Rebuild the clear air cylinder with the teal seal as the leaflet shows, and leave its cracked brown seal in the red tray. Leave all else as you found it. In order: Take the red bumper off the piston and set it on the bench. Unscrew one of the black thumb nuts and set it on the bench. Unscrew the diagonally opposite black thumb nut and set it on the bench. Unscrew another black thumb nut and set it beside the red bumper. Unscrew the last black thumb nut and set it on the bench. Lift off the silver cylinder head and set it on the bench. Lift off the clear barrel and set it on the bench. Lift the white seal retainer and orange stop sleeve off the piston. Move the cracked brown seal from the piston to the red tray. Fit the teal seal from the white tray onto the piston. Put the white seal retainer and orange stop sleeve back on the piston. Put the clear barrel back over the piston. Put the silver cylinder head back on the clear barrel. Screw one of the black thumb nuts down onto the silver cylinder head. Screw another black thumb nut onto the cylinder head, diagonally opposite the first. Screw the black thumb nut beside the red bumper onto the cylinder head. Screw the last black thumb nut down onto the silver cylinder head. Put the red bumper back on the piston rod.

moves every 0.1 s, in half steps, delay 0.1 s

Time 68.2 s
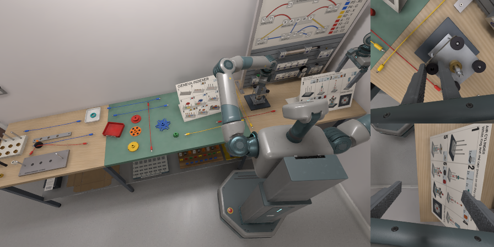C555 R721717469500600500497500600128e758674396 L612763493500600500544500590025e536676458

L502456492502508500500
L520448473502540500500
L538460450500578500500
L549492436500608500500
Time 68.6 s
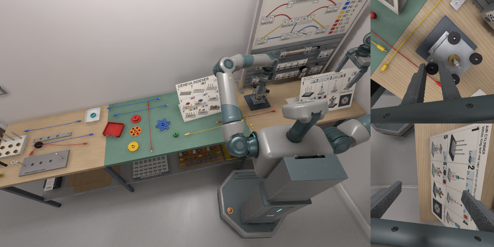C555 R721717469500600500497500600128e758674396 L613757491500600500554500584025e536674457

L552524435500624500500
L549552438500632500500
L546568442498634500500
L543578445498634500500
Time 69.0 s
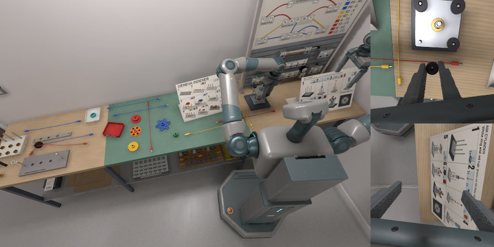C555 R721717469500600500497500600128e758674396 L622761481499600500596500529025e540678459

L543582445498634500500
L543584447500634498500e538574524
L543584447500632498500e541572520
L541588449500630498500e544570517
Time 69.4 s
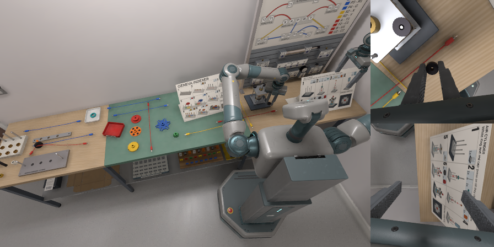C555 R721717469500600500497500600128e758674396 L629775473499600500589500455025e545690464

L538590450500624500500
L530586461500600500500
L522578472500570498500
L510570482500540498500
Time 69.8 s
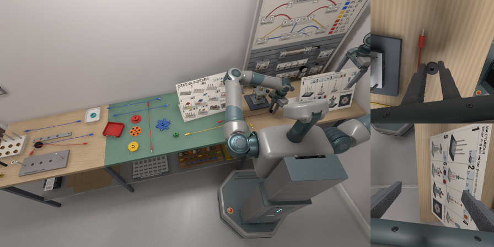C555 R721717469500600500497500600128e758673396 L635790466499600500543500410025e552700466

L502560490
L501542494500508500500
L500522498500502500513
hold
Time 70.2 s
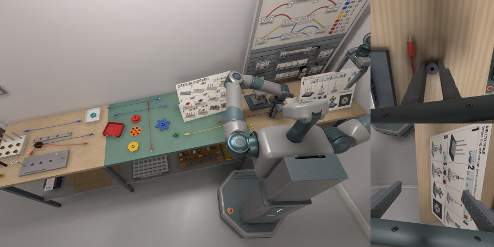C555 R721717469500600500497500600128e758673396 L636799464500600500532500405025e554708467

hold
hold
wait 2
L498476498
L498452500500504500500
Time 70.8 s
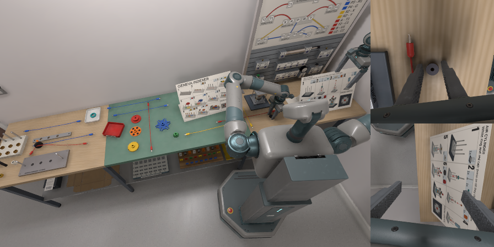C555 R721717469500600500497500600128e758673396 L636799464500600500532500405038e555708467

L496416511500524500500
L491392525500550500500
L488372540500578500500
L486362552500600500500
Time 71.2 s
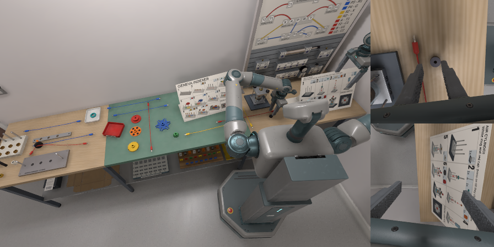C555 R721717469500600500497500600128e758673396 L636786467500600500516500401038e553703467

L484358560500612500500
L483358564500620500500
L483360564500620500500
L483366566500620502500
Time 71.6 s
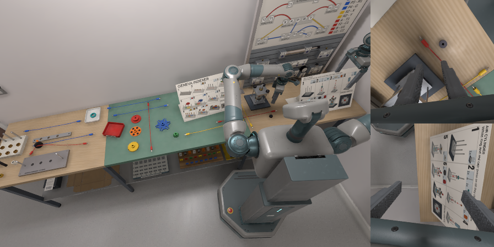C555 R721717469500600500497500600128e758673396 L634764477500600500455500411038e549694465

L482386570500618502500
L481412574500616502500
L479448584500614500500
L476484593502612500500
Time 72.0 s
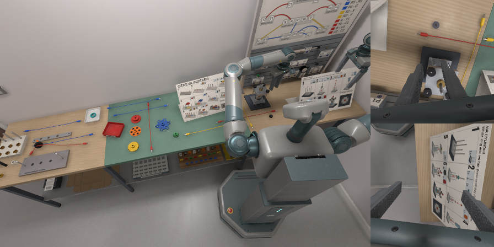C555 R721717469500600500497500600128e758673396 L631746489500600499409500458038e550689464

L474516601502612500500
L473540605502608500500
L474556599502598500500
L479562575502572500500
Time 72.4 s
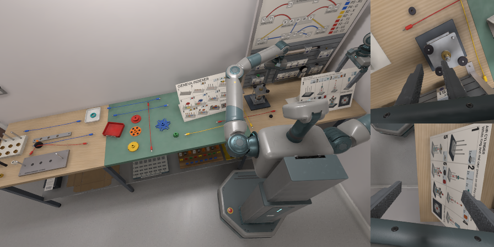C555 R721717469500600500497500600128e758673396 L627748506500600499402500519038e553694465

L487556546502546500500
L494538519
hold
hold
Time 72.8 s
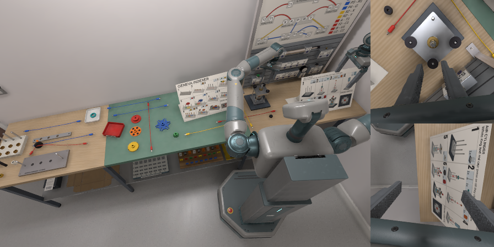C555 R721717469500600500497500600128e758673396 L626756514500600499410500544038e556700466

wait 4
L496498497
hold
hold
hold
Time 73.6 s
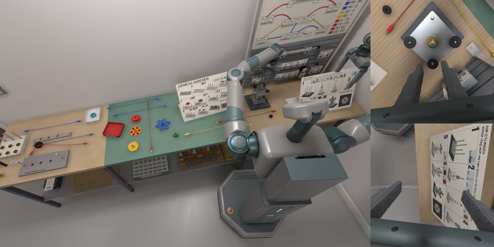C555 R721717469500600500497500600128e758673396 L625757514500600500410500544038e555700466

L496512497
L496528497
L496540497
L496542497
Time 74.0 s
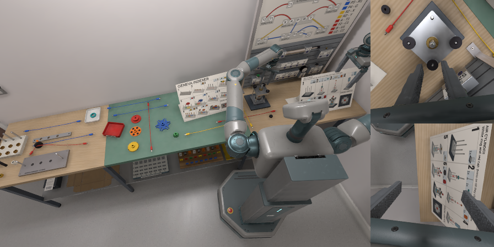C555 R721717469500600500497500600128e758673396 L625760514500600500410500544038e555702466

L498528498
hold
L499504496
hold
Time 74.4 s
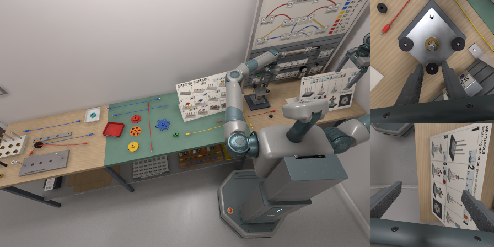C555 R721717469500600500497500600128e758673396 L625764514500600500410500544038e554705467

L496500497500500498462
hold
L498498498
L498498498500500500500
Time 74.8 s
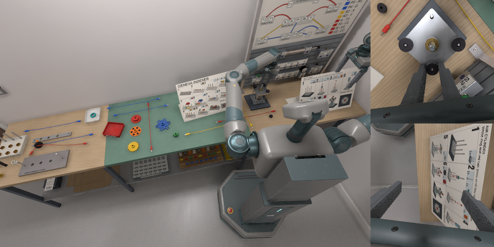C555 R721717469500600500497500600128e758673396 L625765514500600500410500544026e554705467

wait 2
L498498498500456500500
L498498498500410500500
L498498498500376500500
L498498498500364500500
L498498498500360500500
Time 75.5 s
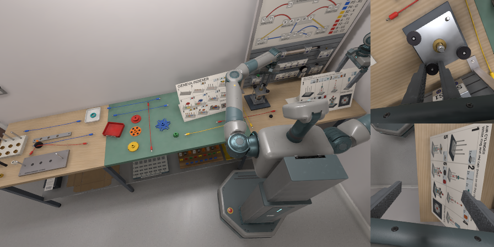C555 R721717469500600500497500600128e758673396 L625765514500600500400500508026e554705467

L498498498500358500500
L496498497500358500500
L496498497500358500500
L496498497500358500500
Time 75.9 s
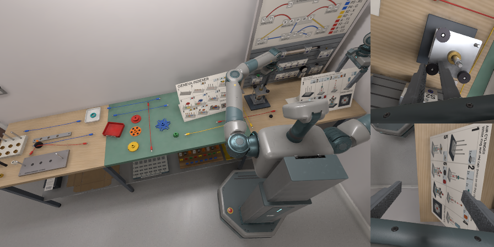C555 R721717469500600500497500600128e758673396 L625765514500600500425500434026e554704467

L496498497500358500500
L496498497500356500500
L496498497500356500500
L496498497500358500500
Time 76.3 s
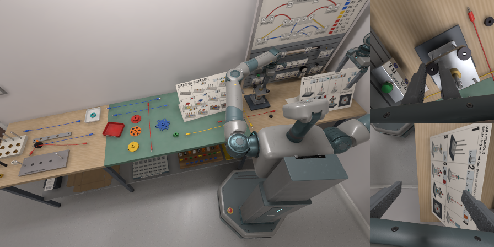C555 R721717469500600500497500600128e758673396 L625765514500600500496500400026e554702466

L496498497500366500500
L496498497500402500500
L497498495500446500510
L497498495500478500509
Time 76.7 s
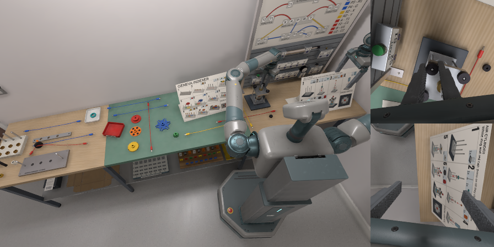C555 R721717469500600500497500600128e758673396 L625764514500600500568500426026e554701466

hold
hold
L498496498500508500500
L498498498500546500500
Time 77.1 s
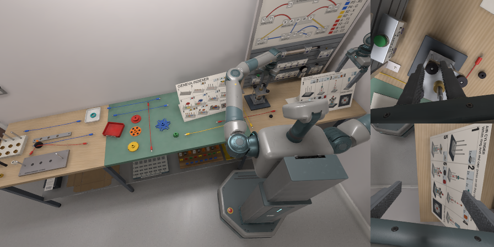C555 R721717469500600500497500600128e758673396 L625764514500600500572500430035e554701466

L498498498500588500500
L498498498500622500500
L498498498500636500500
L498498498500640500500
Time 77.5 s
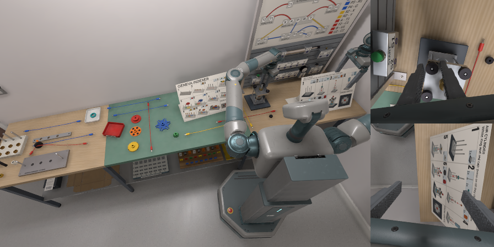C555 R721717469500600500497500600128e758673396 L625764514500600500540500408035e554702466

L498498498500642500500
L498498498500642500500
L498498498500642500500
L498498498500642500500
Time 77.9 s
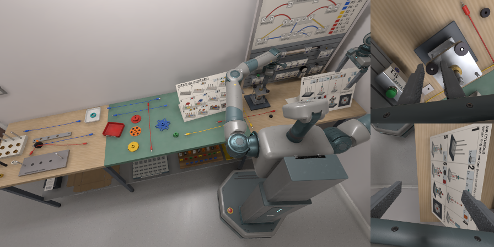C555 R721717469500600500497500600128e758673396 L625764514500600500462500407035e554703467

L498498498500642500500
L496498497500642500500
L496498497500642500500
L496498497500642500500
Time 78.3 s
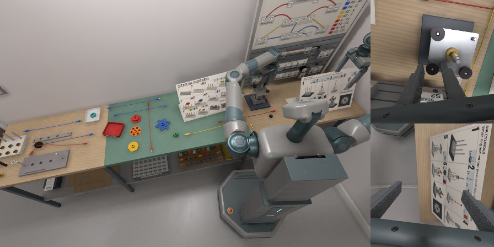C555 R721717469500600500497500600128e758673396 L625764514500600500407500463035e554704467

L498498498500636500500
L498498498500598500500
L498498498500554500500
hold
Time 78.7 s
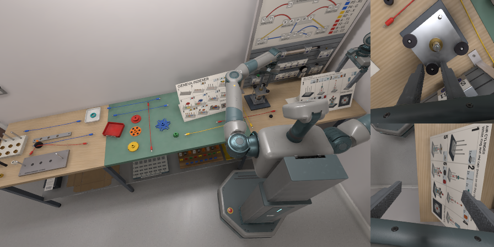C555 R721717469500600500497500600128e758673396 L625764514500600500407500536035e554705467

hold
hold
L498498498500500500466
hold
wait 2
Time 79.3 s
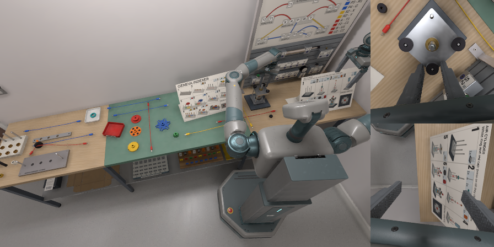C555 R721717469500600500497500600128e758673396 L625764514500600500410500544035e554705467

hold
hold
L498498498500492500500
L498498498500456500500
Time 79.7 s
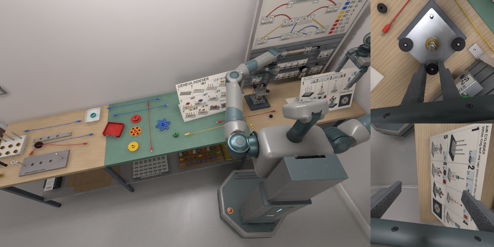C555 R721717469500600500497500600128e758673396 L625764514500600500410500544025e554705467

L498498498502412500500
L498498498502380500500
L498498498502364500500
L498498498500360500500
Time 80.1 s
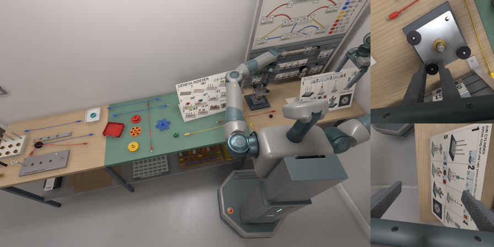C555 R721717469500600500497500600128e758673396 L625764514500600500400500508025e554705467

L498498498500358500500
L496498497500358500500
L496498497500358500500
L496498497500358500500
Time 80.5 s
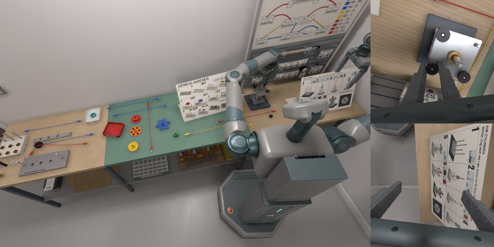C555 R721717469500600500497500600128e758673396 L625764514500600500432500427025e554704467

L498498498500358500500
L498498498500358500500
L498498498500358500500
L498498498500356500500e507488497
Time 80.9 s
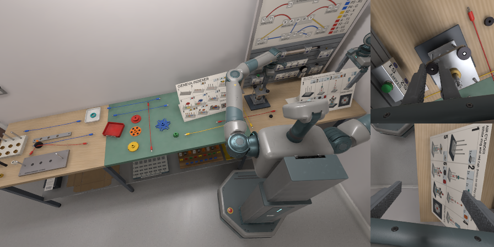C555 R721717469500600500497500600128e758673396 L625764514500600500496500400025e554703467

L498498498500364500500
L496498497500402500500
L496498497500446500510
L496498497500478500509
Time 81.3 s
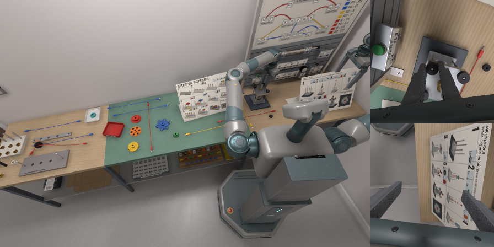C555 R721717469500600500497500600128e758673396 L625764514500600500565500424025e554701466

hold
L498496498
L498496498500508500500
L498496498500546500500
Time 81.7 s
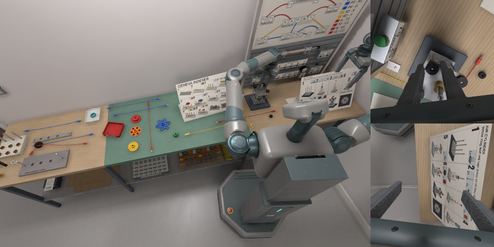C555 R721717469500600500497500600128e758673396 L625764514500600500572500431034e554701466

L498498498502588500500
L498498498500622500500
L499500496500636500500
L498498498500640500500
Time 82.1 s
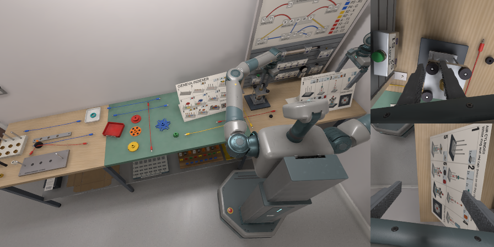C555 R721717469500600500497500600128e758673396 L625764514500600500540500408034e554702466

L498498498500642500500
L496498497500642500500
L496498497500642500500
L498498498500642500500
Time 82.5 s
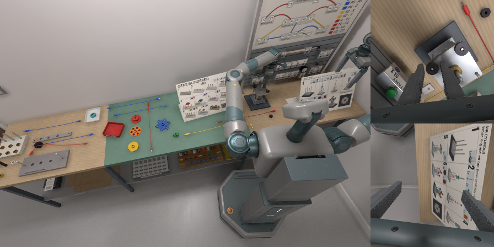C555 R721717469500600500497500600128e758673396 L625764514500600500462500407034e554703467

L498498498500642500500
L498498498500642500500
L498498498500642500500
L498498498500642500500
